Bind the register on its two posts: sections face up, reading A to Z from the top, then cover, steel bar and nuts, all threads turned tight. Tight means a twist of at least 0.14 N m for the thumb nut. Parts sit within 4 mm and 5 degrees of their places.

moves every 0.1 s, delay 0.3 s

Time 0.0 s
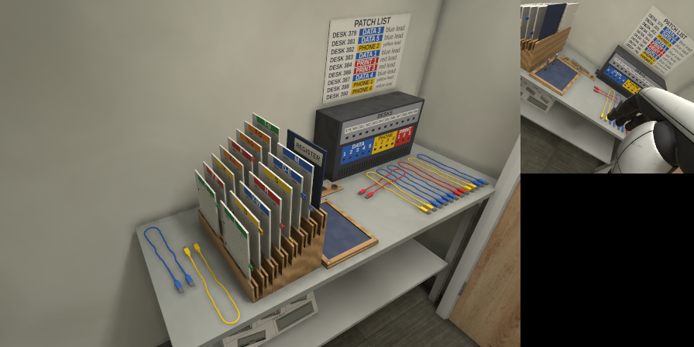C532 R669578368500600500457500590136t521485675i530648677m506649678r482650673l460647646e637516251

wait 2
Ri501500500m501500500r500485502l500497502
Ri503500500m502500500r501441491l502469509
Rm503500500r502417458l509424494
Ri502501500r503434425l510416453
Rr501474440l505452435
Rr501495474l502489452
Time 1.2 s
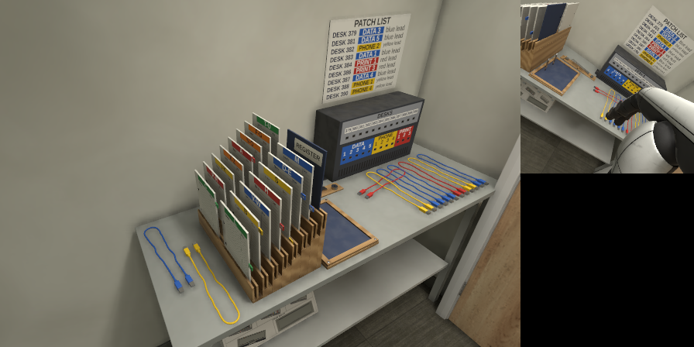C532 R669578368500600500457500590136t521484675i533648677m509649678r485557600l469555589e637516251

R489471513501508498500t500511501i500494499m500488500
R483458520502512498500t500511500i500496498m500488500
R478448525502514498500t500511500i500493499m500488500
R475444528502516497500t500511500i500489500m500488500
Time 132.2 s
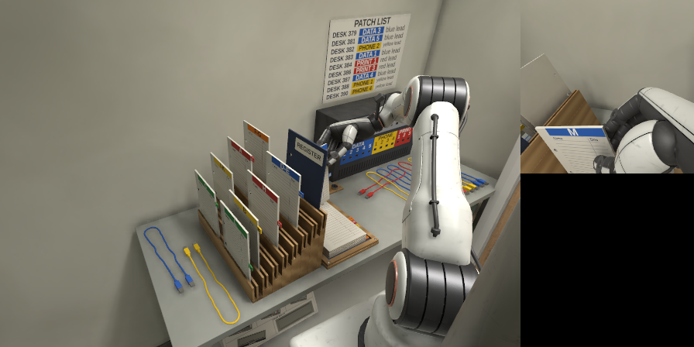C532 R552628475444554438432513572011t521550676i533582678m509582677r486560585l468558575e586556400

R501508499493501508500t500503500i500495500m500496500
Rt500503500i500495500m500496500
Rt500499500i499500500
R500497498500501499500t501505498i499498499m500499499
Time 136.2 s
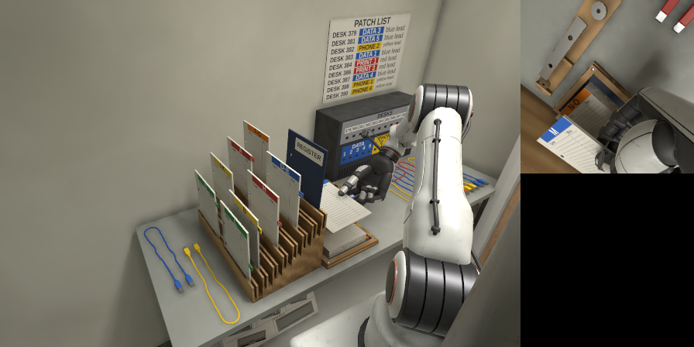C532 R563647451419504441503600502000t521556676i533577678m509577677r485560579l469560572e588557400

R501506499
R501506499
hold
hold
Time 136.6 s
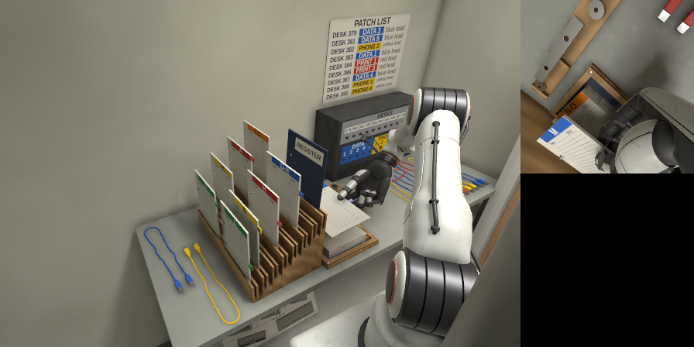C532 R563651451419504441503600502000t521556676i533577678m509577677r485560579l469560572e589559401

hold
hold
R499504499502500496500
R498508498504500492500
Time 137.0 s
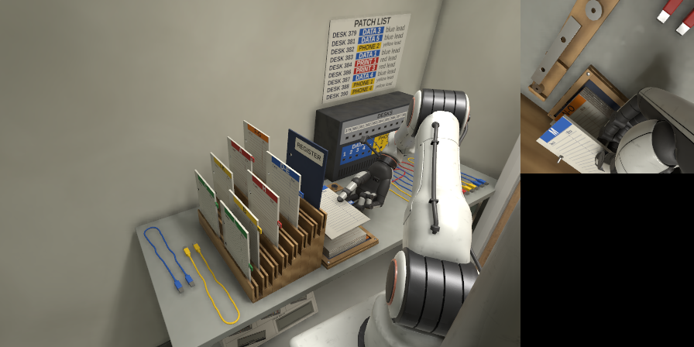C532 R563652451419504441503600502000t521556676i533577678m509577677r485560579l469560572e589560401

R497506497506500490500
R497503497507500488500t502518493i498490496m499492496
Rt500506498i499496499m500497499
R498500498501500497500t500499500i500501500m500501500
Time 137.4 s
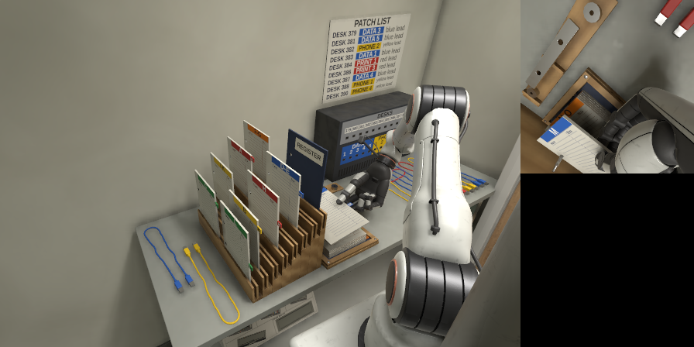C532 R562655450420512441510599506000t521556676i533577678m509577677r485560579l469560572e588558400

Ri500502500m500502500
Rt500500499i500503500m500503500
Rt500499499i500503500m500504500
Rm500505501
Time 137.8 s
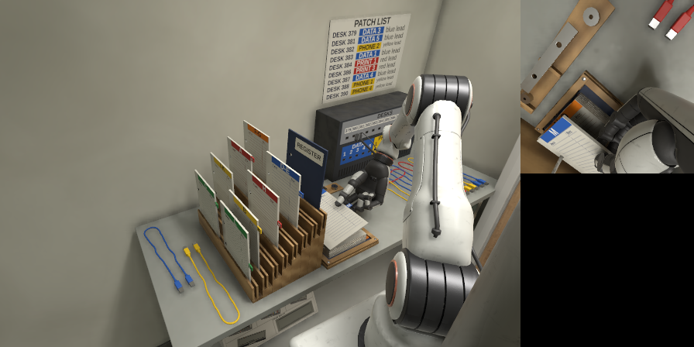C532 R562656450421522442519597511002t521553676i533577678m508576676r485560579l469560572e585551397

Rm500507502
hold
Rm501508502
Rm501509503r501500500l499500500
Rm501510503
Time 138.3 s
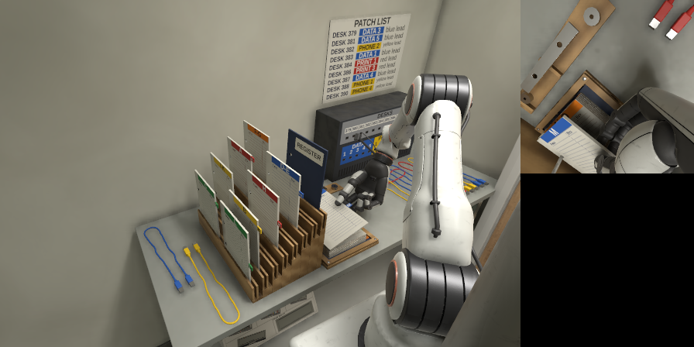C532 R562655450421523442520597511006t521552675i533581678m508576675r485560579l469560572e584551397

Rm501510504
R501501499501500500500m501511504
R504501501503500495500m501511504r499500500l501500500
R509502503505500490500m501512504
R513503506506499488500
R517502508507500489500m500503501
R520498509506500491500m499496499
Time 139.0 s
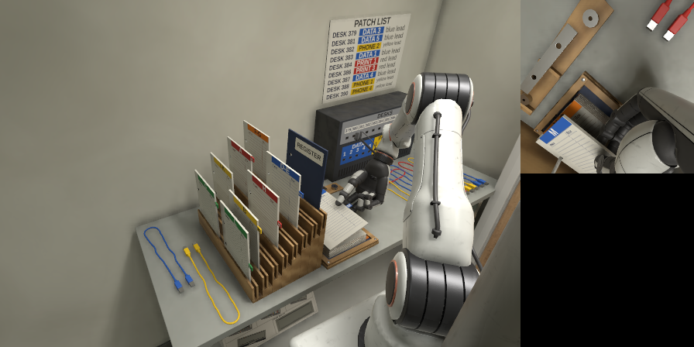C532 R563656451422526443523596513007t521552675i533581678m509579676r486560579l468559572e584550396

R520492508504500493500i500501500m499493498r500500501l501500501
R511479504502500495500t500500501i500502500r500499502l501498503
R501464498502500497500t500499501r500496505l501499503
R490449490503500496500m501500500r500498508l501497507
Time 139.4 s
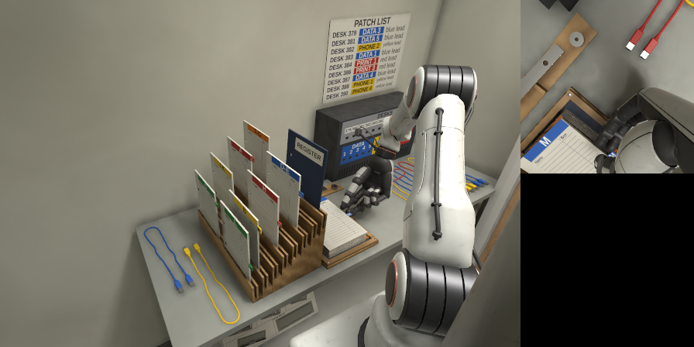C532 R570657455428543446537590522011t521552675i533581678m509588679r486560579l468560572e583546393

R483441483503499495500t501499501r500499506l501499505
R480436480503499494500m500501501r500500504
R479436480503499494500t500499500r500500503l501500502
R479436481503499495500r500500503l500500502
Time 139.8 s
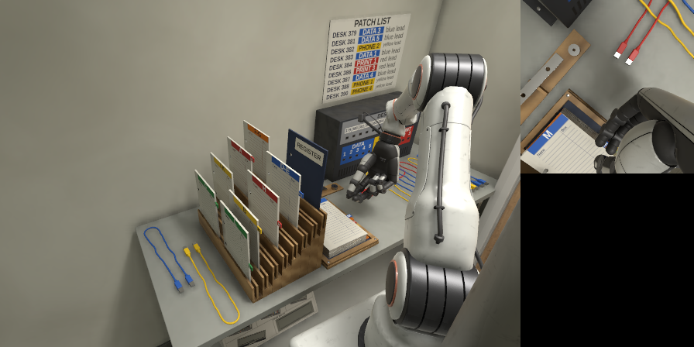C532 R572644455430550449543587525010t521551676i533583678m509582677r486557585l469557577e580538385

R479435480503499495500r500500503l500500502
R477436479503499494500r500500503l500500502
R475438478504499493500l501500502
R469440474505499491500
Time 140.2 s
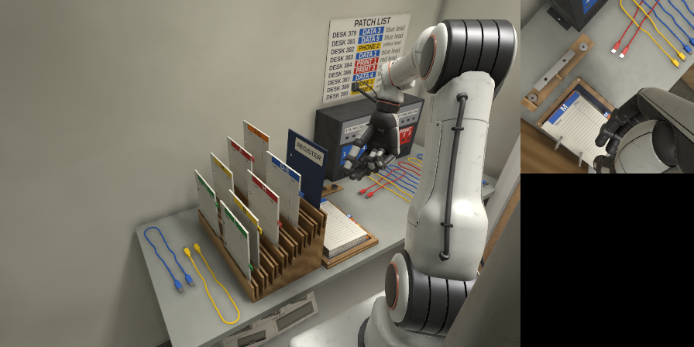C532 R563617446435559452551580530012t521550676i533583678m509583678r486557591l469556581e572524365

R464447471506499489500l501499501
R459456469508499487500l500499501
R456464468509499486500l500499501
R457474470508499486500
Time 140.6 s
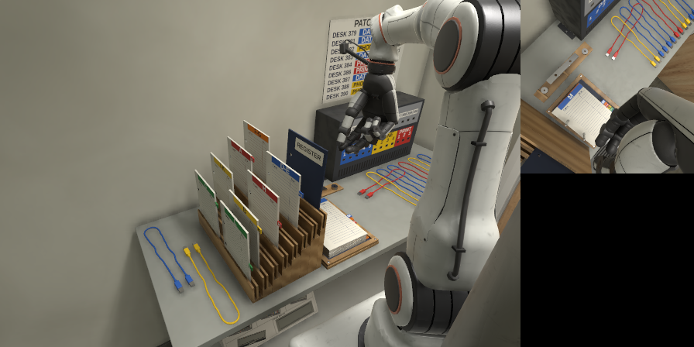C532 R553590437443571458561570537012t521550676i533583678m509583678r486557593l470557583e566517344

R460485473508499486500
R461491474508499486500
R462494475508500487500
R462497475508500487500
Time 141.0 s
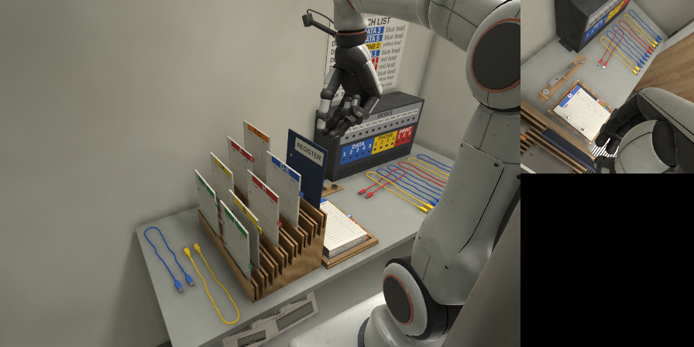C532 R537575424460587470574550546012t521550676i533583678m509583678r486557594l469555584e566515324

R461500475508499487500
R461501475508499487500
R460505474508500486500
R460509474508500485500
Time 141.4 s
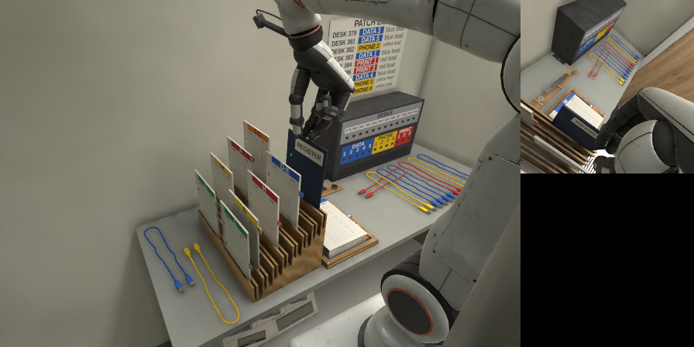C532 R522573413480597484582526551012t521550676i533583678m509583678r486557594l469555584e571516320

R458514472509500484500
R456524470510500482500
R457535470511500481500
R465544475511500482500
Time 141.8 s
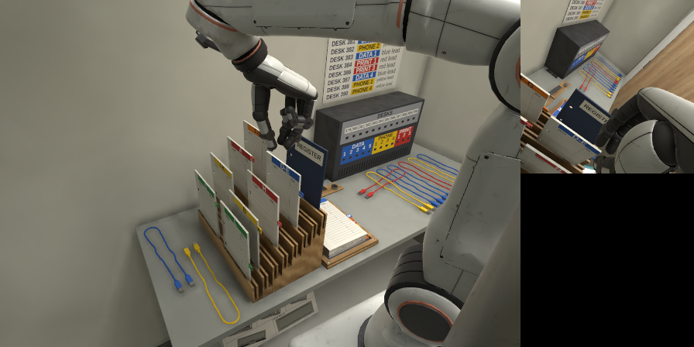C532 R506575402502600499585499553012t521550676i533583678m509583678r486557594l469555584e567515327

R475549480509500485500
R484551486506500488500
R491547490505500491500
R496537494503500494500
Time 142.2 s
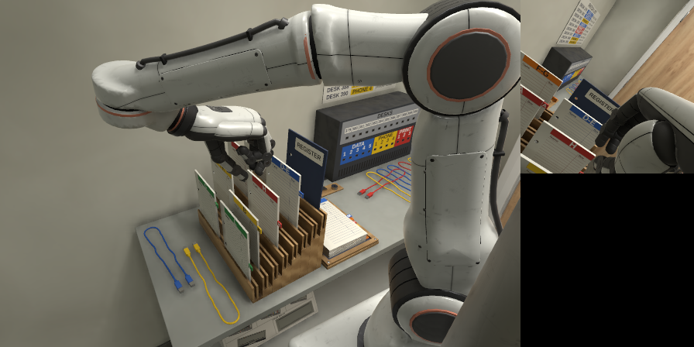C532 R490588391529594518580466549012t521550676i533583678m509583678r486557594l469555584e546518333

R499524497501500497500
R501511498
hold
hold
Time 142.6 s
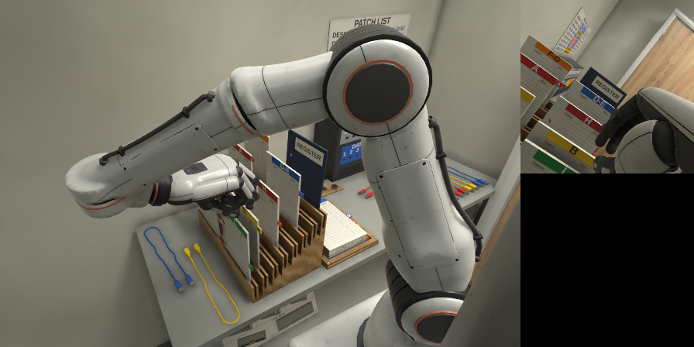C532 R486607386543586527574449545012t521550676i533583678m509583678r486557594l469555584e528524334

hold
hold
hold
R502500501
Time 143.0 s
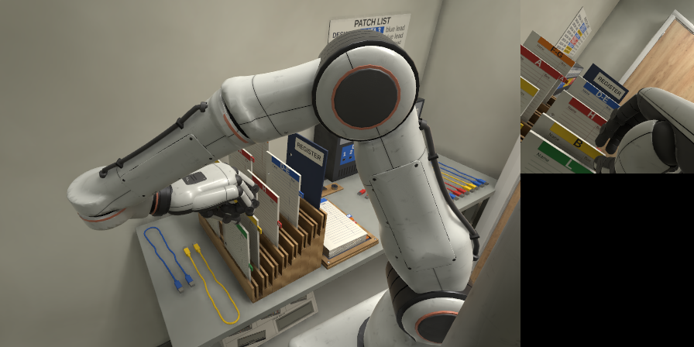C532 R486610386544586527573449545012t521550676i533583678m509583678r486557594l469555584e526524334

R502500502
R502500501
hold
hold
R501501500
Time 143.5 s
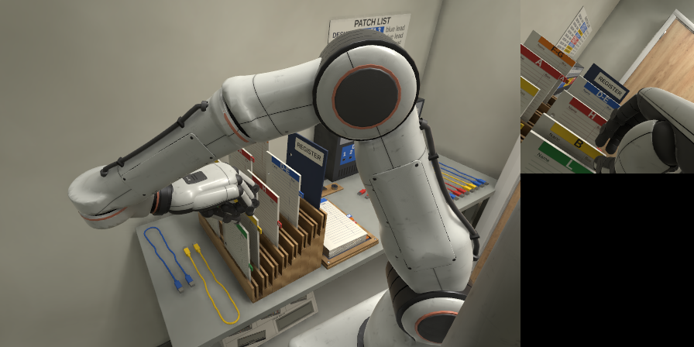C532 R486610386544586526573449545012t521550676i533583678m509583678r486557594l469555584e527524334

R502508500
R503516500501501501500
R502519500
R501518500
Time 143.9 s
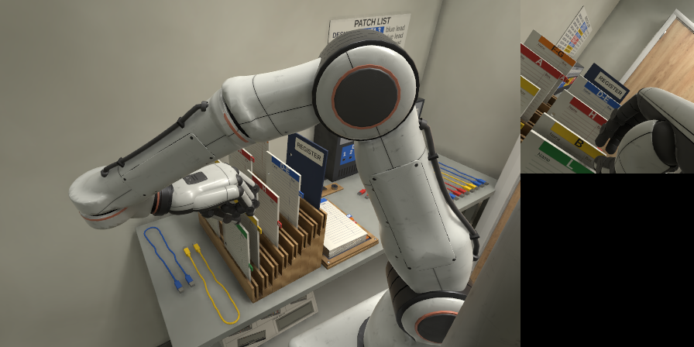C532 R486611386544586526573449545012t521550676i533583678m509583678r486557594l469555584e526524334

R500514499
R499510499
R498508498
R499509499t500502500i500497500m500497500
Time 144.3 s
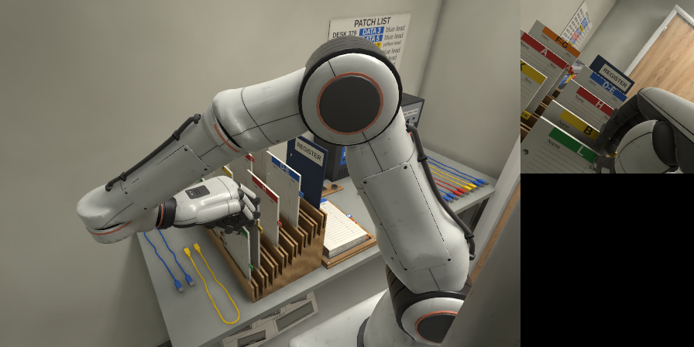C532 R486619386544586527574449544012t521550676i533583678m509583678r486557594l469555584e523526335

Rt500504500i500495500m500495500
Rt500504500i500495500m500495500
Rt500504500i500495500m500494500
Rt501504499i500498499m500497499
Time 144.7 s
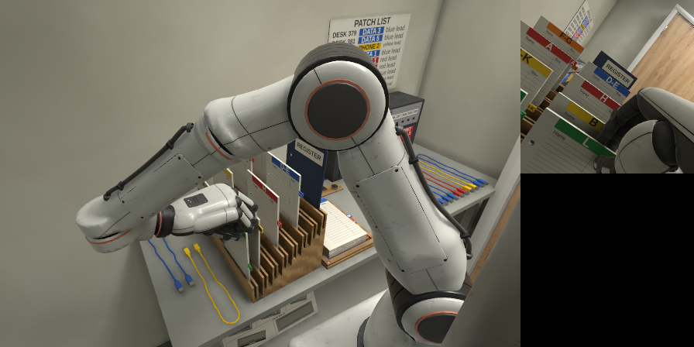C532 R485623386544586527574449544009t521551676i533581678m509581678r486557594l469555584e520528335

Rt502515495i499493497m499493496r500500497l501501497
Rt503525490i497489495m499489493r500500496l501501496
Rt503527489i497487495m499488493r500500496
Rt503527489i497487495m499487493r500500496l501501496
